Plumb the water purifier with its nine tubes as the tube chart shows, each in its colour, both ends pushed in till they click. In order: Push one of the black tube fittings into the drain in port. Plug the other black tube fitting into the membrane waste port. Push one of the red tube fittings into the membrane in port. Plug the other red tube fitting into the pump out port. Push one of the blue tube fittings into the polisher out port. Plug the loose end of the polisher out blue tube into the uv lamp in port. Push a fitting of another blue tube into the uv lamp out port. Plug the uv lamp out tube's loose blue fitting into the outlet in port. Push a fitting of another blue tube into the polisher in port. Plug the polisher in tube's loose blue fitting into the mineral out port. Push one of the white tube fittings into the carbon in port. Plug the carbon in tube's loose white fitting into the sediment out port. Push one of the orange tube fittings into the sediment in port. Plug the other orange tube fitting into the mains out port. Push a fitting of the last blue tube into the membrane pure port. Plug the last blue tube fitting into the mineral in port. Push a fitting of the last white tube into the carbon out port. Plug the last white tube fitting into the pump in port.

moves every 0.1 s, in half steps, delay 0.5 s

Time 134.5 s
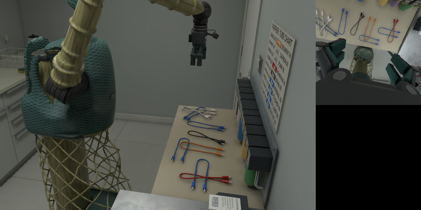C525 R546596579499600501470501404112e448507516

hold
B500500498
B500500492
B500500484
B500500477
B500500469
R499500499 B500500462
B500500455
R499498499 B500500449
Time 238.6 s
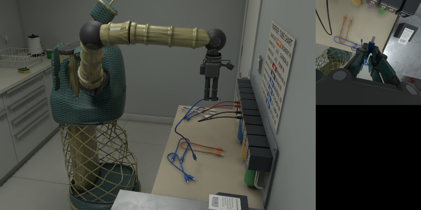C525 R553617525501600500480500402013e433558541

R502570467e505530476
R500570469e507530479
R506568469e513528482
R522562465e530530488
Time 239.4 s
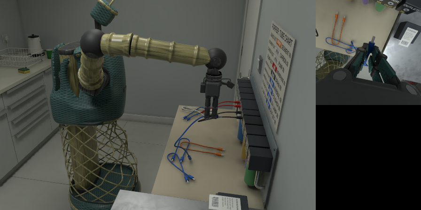C525 R553636516500600500480500402013e434565536

R548538484
R533546490e535530499
R523550497
R517548500
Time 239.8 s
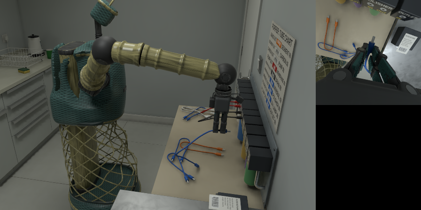C525 R564647508500600500480500402013e445572535

R514538500
R507520502
hold
hold
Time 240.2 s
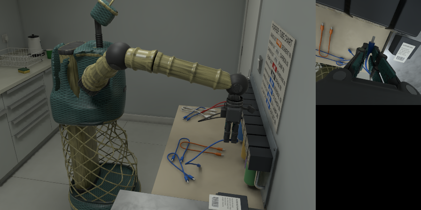C525 R574657504500600500480500402013e458578537

R499496501
hold
hold
hold
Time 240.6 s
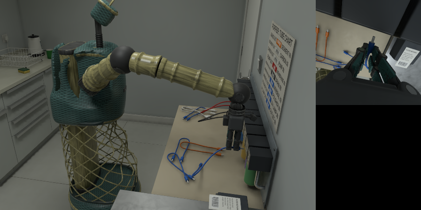C525 R576664504500600500480500402013e462582537

hold
hold
hold
hold
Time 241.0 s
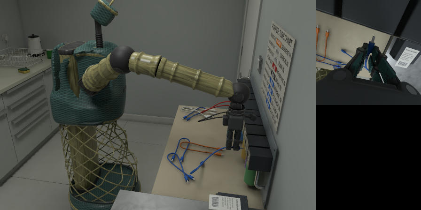C525 R576664504501600500480500402013e462582537

hold
hold
R509498497
R516498496
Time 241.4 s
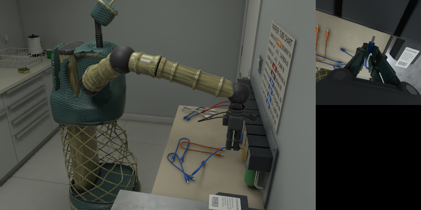C525 R576664504501600500480500402013e462582537

R517498497
R514498497
R511498500
R513498499
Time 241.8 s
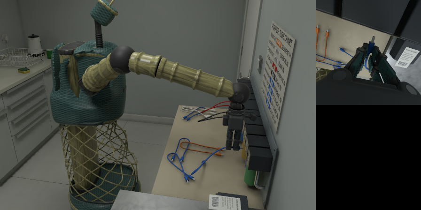C525 R576664504501600500480500402013e462582537

R518498499
R525498497
R531498495
R535498493
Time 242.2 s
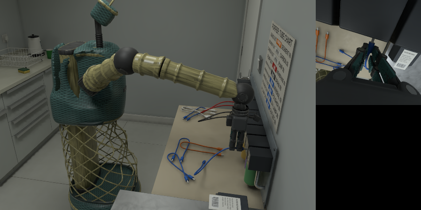C525 R580664502500600500480500402013e466583538

R537500495
R525500497
R508500500
R496500504e466486483
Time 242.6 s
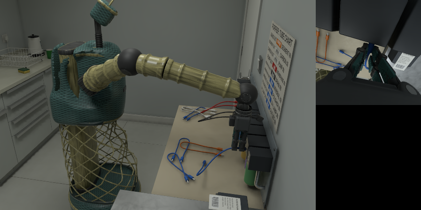C525 R582664502499600501480500402013e470585540

R493498504
R494498506
R497496506
R497496506
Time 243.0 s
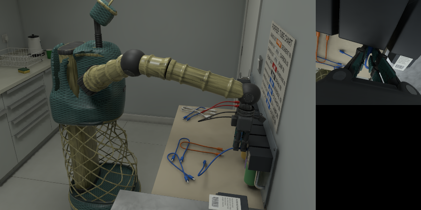C525 R583664502498600500480500402013e472586541

R499496504500500500500 B500500500
hold
hold
hold
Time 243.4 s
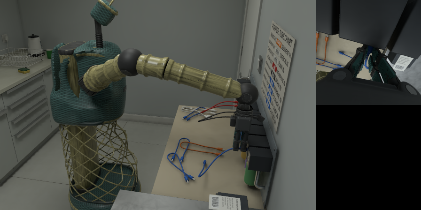C525 R583664502500600500479500402013e470585540

R500498503
hold
hold
hold
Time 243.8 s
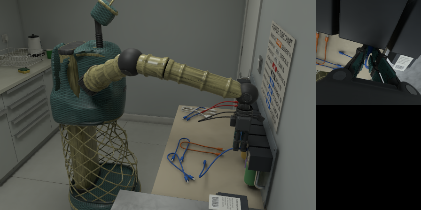C525 R583664502500600499479499402013e470585540

R499498501500500500516
hold
hold
R500498503
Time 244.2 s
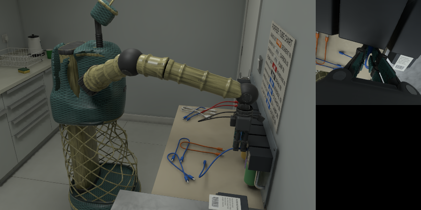C525 R583664502500600499479500402013e470585540

hold
R494480503500498500500
R484456504
R477446511500494500500
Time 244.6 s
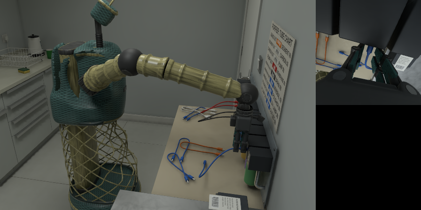C525 R583664502500600500479500402029e470585540

R476456524501486501515
R476484535500472506500
R475518544500458511500
R474540551501448513500e487504490
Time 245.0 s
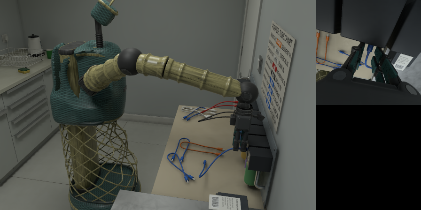C525 R582660502500600500480500402029e468583540

R474548556500446511500e487506487
R472548558497446511500e489502491
R472548558497446511500
R472550558497446511500
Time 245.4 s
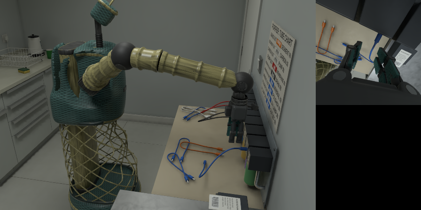C525 R576656509496600499501499400044e463579539

R472550558496446510500
R474550556494446508500e496500499
R474550556493446510500e496502499
R474550556491446508500e497500500
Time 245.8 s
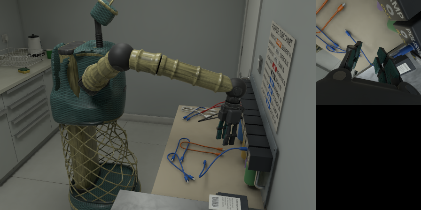C525 R570667521489599494541499409044e460579537

R474550556491446506500
R474550551491448506500
R475552544491450506500
R483554528494464503500e504510496
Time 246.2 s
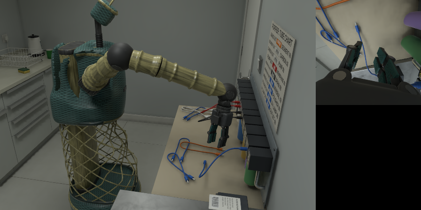C525 R565677532487598486571500430044e460579537

R490552510e507520490
R493536498500498500500
R499514499
R500500503
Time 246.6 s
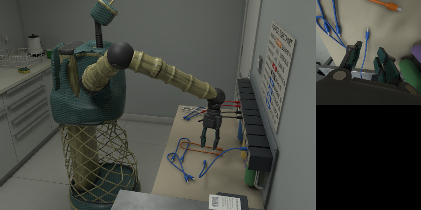C525 R559689543490596474593500465044e460578538

hold
R500500500500500500484
R499512493504500499500
R496530487509498497500
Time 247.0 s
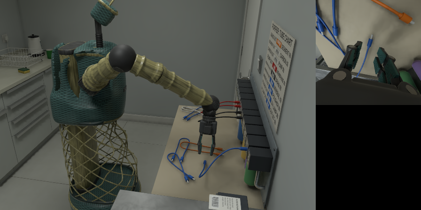C525 R557699545493595471597500475044e461580537

R495540483510498499500
R496538484507498499500
R499530490504498499500e495524483
R497522494
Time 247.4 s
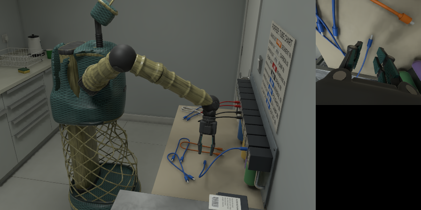C525 R557699545493596472597500475027e461581536

R499520496
R499520496
R499514499
hold
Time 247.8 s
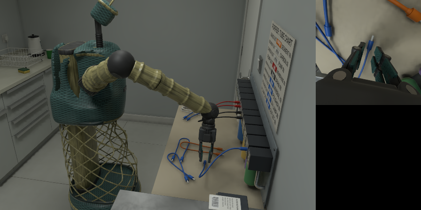C525 R556707542494597477597500477028e460586533

R499500501
R499500501500500500472
hold
hold
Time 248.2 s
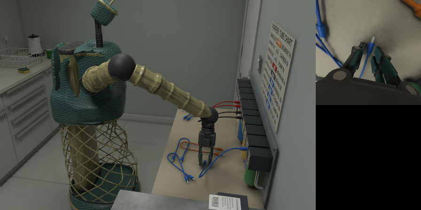C525 R556712540494597478597500477028e461589532

hold
R501498501
hold
hold
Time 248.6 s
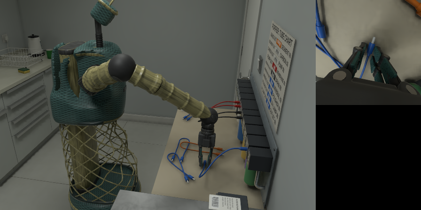C525 R556712540495597478597500477014e461589532

R499494501
R499476501
R501454501501504499500
R504434501504522499500e479482498
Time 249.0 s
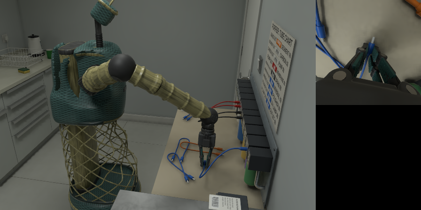C525 R556712540495597478597500477013e461589532

R507422502507540499500e480482500
R508418500509550497500
R510416502509554494500
R510416502509554494500
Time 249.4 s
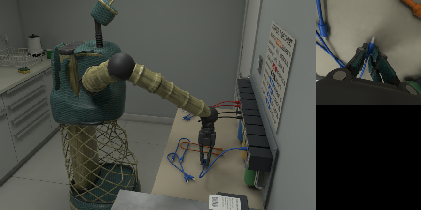C525 R556709540495597478597500477013e460588532

R510416502509554494500e482476507
R511416500507554493500e480478505
R510416499506554492500e480474508
R511416500503554492500e480470511
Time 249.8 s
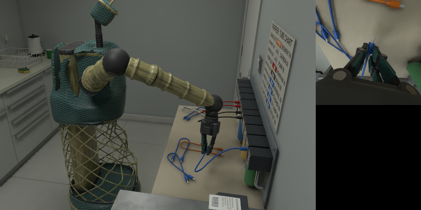C525 R558692540491599486585500448013e456583532

R513418502503554492500
R523426500504552490500
R535436496502552490500
R551452492502554490500
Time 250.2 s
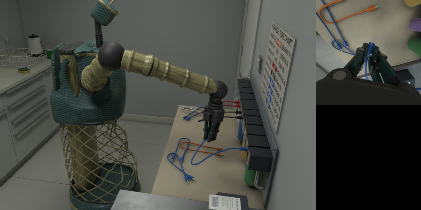C525 R560673540493600495557500418013e451577534

R562470492499552490500e539486529
R562496492497542491500
R554518492499528493500
R537540495499514496500
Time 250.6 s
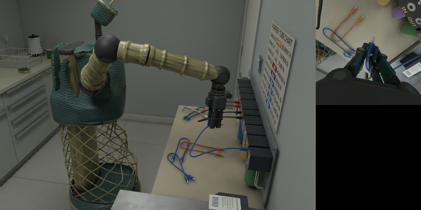C525 R565655540500600500514500401013e448569538

R524552496
R517554497
R513546499
R506524500501500499500
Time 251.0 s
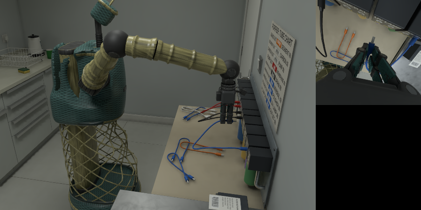C525 R577652538504600499484500401013e456567543

hold
R499496501
hold
hold
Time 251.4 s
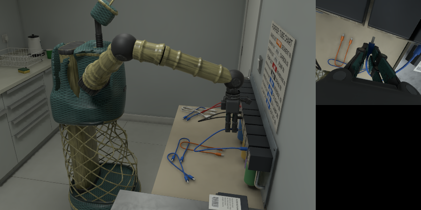C525 R583664537505600498481500402013e464572545

R507500499
R513500496
R516500496e513510502
R513500499e511510500
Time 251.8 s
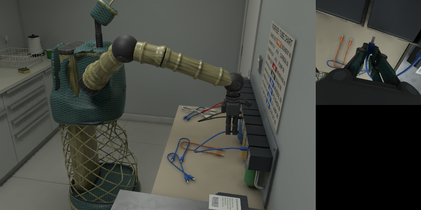C525 R583665537506600499480500402013e464572544

R510500499e511506503
R513498499e513506504
R520500497e518508507
R525500497e520510509
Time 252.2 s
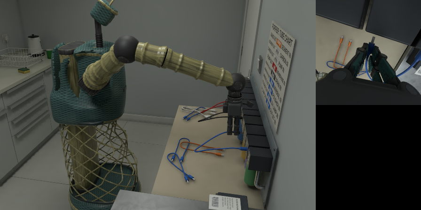C525 R585665536506600499481500402013e466573545

R530500496e524512510
R535500493e527512510
R533500493e518506507
R525500497497500494500e507502504
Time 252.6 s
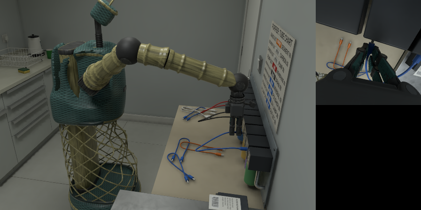C525 R588665535505600499480500402013e469575546

R511500500e490494498
R497500503e477488491
R493500504
hold
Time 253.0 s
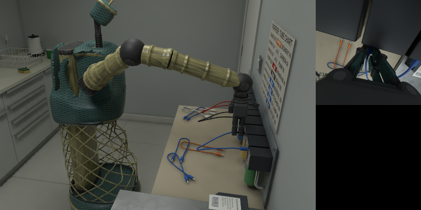C525 R590665535503600500480501402013e473577547

R496498504
hold
R500498503500500500500 B500500500
hold
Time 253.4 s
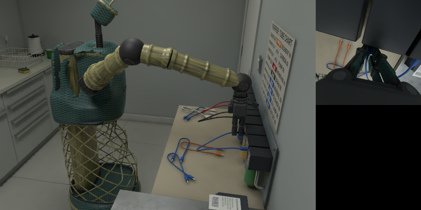C525 R590665535505600498480500402013e471576547

hold
hold
hold
hold
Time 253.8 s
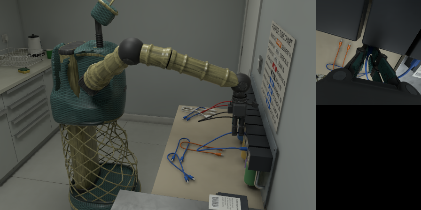C525 R590665535506600499480500402013e470575546

hold
hold
R499498501500500500516
hold
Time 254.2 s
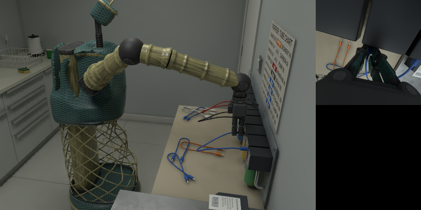C525 R590665535506600499480500402013e470575546

hold
hold
hold
R494482503
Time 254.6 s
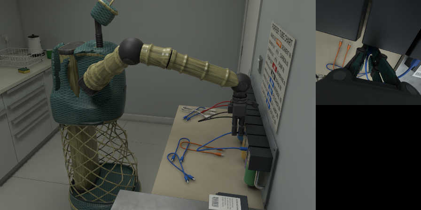C525 R590665535506600499480500402013e470575546

R484452504500500500515
R460434502500506500500
R432434496500516500500e431460486
R410454488501524501500e414464478
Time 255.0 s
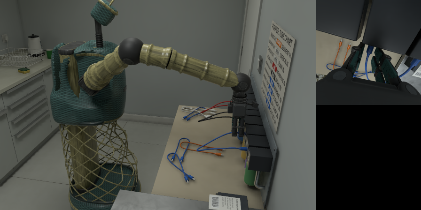C525 R590665535506600499480500402029e470575546

R398478482503530503500e408468475
R391494480501534504500e406472475
R390496482501536504500e406476478
R390496482501536504500e404480482
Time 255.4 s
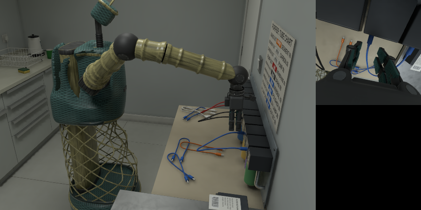C525 R584655535506600498477500403044e465570546

R390496482501534504500e404484485
R391508480501538504500e408488489
R397524480504542504500e417492492
R413550482504544504500e442496492
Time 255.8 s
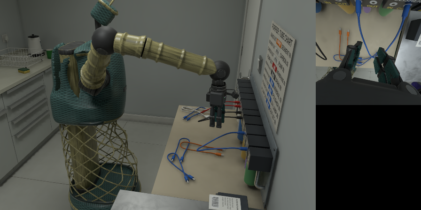C525 R561650531504600498455500411044e445563541

R435578485501544504500e475502494
R462600490501542504500e506508494
R485608493503540503500e531516492
R496608493503536503500e544520491
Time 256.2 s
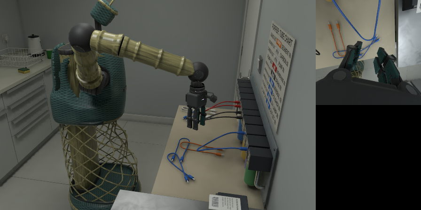C525 R538651527502600499432501427044e423560537

R497608494501534501500e548524489
R501604496503532500500e551528489
R510596496503528500500e554530489
R520580495500518500500e554532489
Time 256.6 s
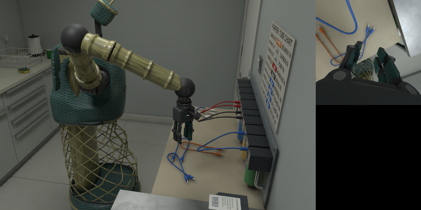C525 R526669524500600501412500453044e416560536

R528558495499508499500
R524534496
hold
R501498501
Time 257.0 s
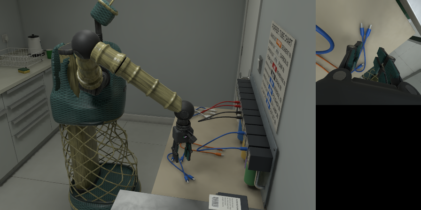C525 R526693522499600503403500477044e426565533

hold
R499498501500500500469
R503498486
R508496465
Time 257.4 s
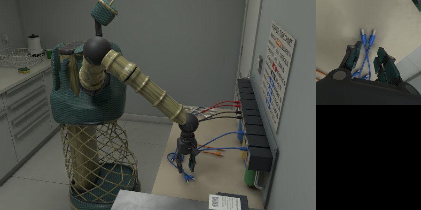C525 R531705521499600503402499483044e437572532

R509496444497498500500e497520486
R514498425496498499500e499526484
R512510435496500499500e506526486
R506526460e511524489
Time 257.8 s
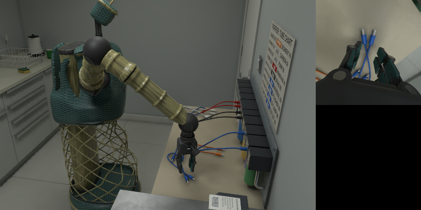C525 R531705521499600503402500483038e437572532

R504528484e513518493
R501526496
R500520500
R500520503
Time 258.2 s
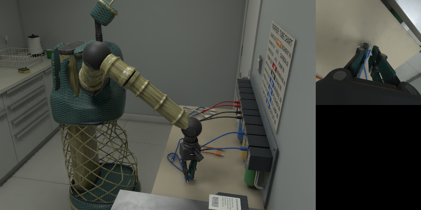C525 R533705506500600501402500482013e437578528

R500514503
hold
hold
R499498501499498499487
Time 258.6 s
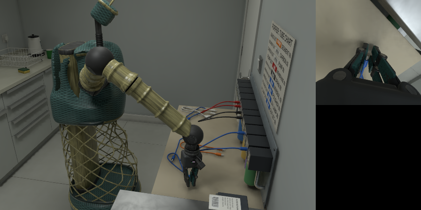C525 R534711503500600501402500482013e440581527

hold
R501498501500500500500
hold
R501494501500498500500
